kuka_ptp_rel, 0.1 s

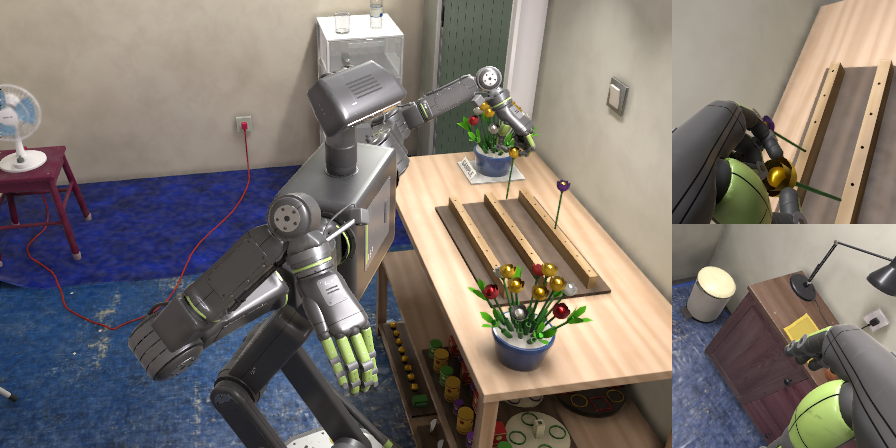R joints 91 113 -32 129 -82 112 -133, 198 -459 434, -1 -1 -100, 82 -57 0, 96, tips 15 -12 123, 21 106 124, 4 106 125, -13 107 122, -28 104 102. L joints 128 111 -99 86 98 -86 -36, 291 620 268, 0 -2 -100, -97 23 -1, 16, tips 17 -24 106, 17 -67 107, 6 -44 68, -10 -41 61, -21 -40 55. Torso joints 449. Base. Camera 472 -1177 1149, -31 79 -53, 93 36 -2

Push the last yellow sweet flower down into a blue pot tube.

L: PTP_REL {A1 -0.18, A2 -0.72, A3 0.10, A4 2.66, A5 2.36, A6 -0.54, A7 0.14}
L: GRIP(12.5)
L: SET_index({index_x 1.0, index_y 1.1, index_z 0.2})
L: SET_ring({ring_x 0.2, ring_y -1.0, ring_z -2.0})
